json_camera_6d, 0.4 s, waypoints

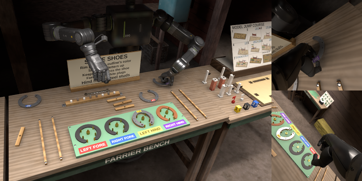R -166 -45 1095, -7 81 59, 69 47 -55, 19, tips 17 23 107, 17 71 108, 6 44 74, -10 40 66, -21 39 59. L 228 -39 1635, 0 86 51, 63 39 -67, 8, tips 18 -31 107, 18 -63 108, 6 -45 63, -10 -42 57, -22 -41 52. Base. Camera 920, 7 -81 -59
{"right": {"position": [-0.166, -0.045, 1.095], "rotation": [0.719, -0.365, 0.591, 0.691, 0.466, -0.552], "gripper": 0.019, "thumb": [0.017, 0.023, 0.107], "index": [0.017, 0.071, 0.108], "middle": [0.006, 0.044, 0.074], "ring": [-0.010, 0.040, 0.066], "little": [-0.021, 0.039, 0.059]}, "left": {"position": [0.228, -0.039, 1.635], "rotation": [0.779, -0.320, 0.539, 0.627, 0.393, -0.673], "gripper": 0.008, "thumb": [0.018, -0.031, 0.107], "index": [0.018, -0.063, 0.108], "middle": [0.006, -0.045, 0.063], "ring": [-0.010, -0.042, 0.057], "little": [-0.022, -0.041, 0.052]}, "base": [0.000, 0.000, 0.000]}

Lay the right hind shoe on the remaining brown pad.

{"right": {"position": [-0.166, -0.045, 1.095], "rotation": [0.719, -0.365, 0.591, 0.691, 0.466, -0.553], "gripper": 0.019, "thumb": [0.016, 0.023, 0.107], "index": [0.017, 0.071, 0.107], "middle": [0.006, 0.043, 0.073], "ring": [-0.010, 0.040, 0.066], "little": [-0.021, 0.039, 0.059]}, "left": {"position": [0.226, -0.077, 1.615], "rotation": [0.780, -0.319, 0.538, 0.596, 0.119, -0.794], "gripper": 0.000, "thumb": [0.021, -0.056, 0.091], "index": [0.023, -0.038, 0.090], "middle": [0.006, -0.045, 0.063], "ring": [-0.010, -0.043, 0.056], "little": [-0.022, -0.042, 0.051]}, "base": [0.000, 0.000, 0.000]}
